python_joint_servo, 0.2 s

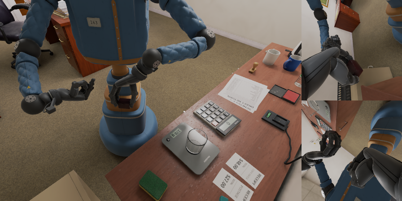R joints 53 16 -61 54 -49 101 -102, 411 -13 263, -61 62 50, -35 35 -87, 0, tips 23 44 81, 23 47 124, 6 44 75, -13 40 67. L joints 45 47 -58 113 70 -52 -62, 467 128 191, 50 -7 -86, 22 97 5, 45, tips 17 -16 124, 26 -79 125, 6 -76 124, -15 -71 121. Torso joints 413. Camera 926 261 678, -70 -3 -71, -5 100 0
right.servo_j([0.931, 0.279, -1.064, 0.948, -0.863, 1.764, -1.789])
right.gripper.move(0.000)
right.move_thumb(0.023, 0.044, 0.081)
right.move_index(0.023, 0.047, 0.124)
right.move_middle(0.006, 0.044, 0.075)
right.move_ring(-0.013, 0.040, 0.067)
left.servo_j([0.793, 0.822, -1.019, 1.970, 1.217, -0.909, -1.077])
left.gripper.move(0.045)
left.move_thumb(0.017, -0.016, 0.124)
left.move_index(0.026, -0.079, 0.125)
left.move_middle(0.006, -0.076, 0.124)
left.move_ring(-0.015, -0.071, 0.121)
torso.move(0.413)

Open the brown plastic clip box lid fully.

right.move_index(0.024, 0.047, 0.124)
right.move_middle(0.006, 0.044, 0.076)
right.move_ring(-0.013, 0.040, 0.066)
left.servo_j([0.810, 0.853, -1.025, 2.043, 1.320, -0.940, -1.204])
left.gripper.move(0.030)
left.move_thumb(0.020, -0.043, 0.117)
left.move_index(0.025, -0.059, 0.121)
left.move_middle(0.006, -0.066, 0.122)
